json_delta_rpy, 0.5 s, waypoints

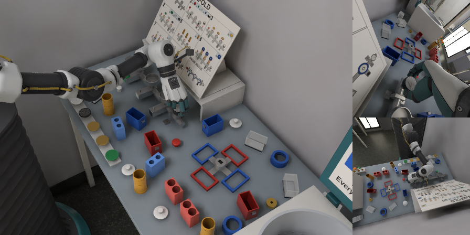R 461 -549 94, 1 0 -100, -70 -71 0, 36, tips 16 20 124, 25 71 125, 6 73 125, -10 42 56, -22 41 51. Base. Camera -514 -887 1186, 63 23 -74, 34 -94 0

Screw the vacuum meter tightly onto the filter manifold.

{"arm": {"position": {"x": 0.6, "y": -0.2, "z": -0.4}, "rotation": {"roll": -0.1, "pitch": -0.3, "yaw": 0.0}, "grip": 0.22, "thumb": {"thumb_x": -1.0, "thumb_y": 17.0, "thumb_z": -3.7}, "index": {"index_x": -2.0, "index_y": -9.1, "index_z": -2.2}, "middle": {"middle_x": -0.5, "middle_y": -8.9, "middle_z": -3.0}, "ring": {"ring_x": -0.1, "ring_y": 0.2, "ring_z": -0.2}, "little": {"little_x": 0.4, "little_y": 0.0, "little_z": -0.1}}, "base": {"forward": 0.0, "left": 0.1, "turn_left": 0.0}}
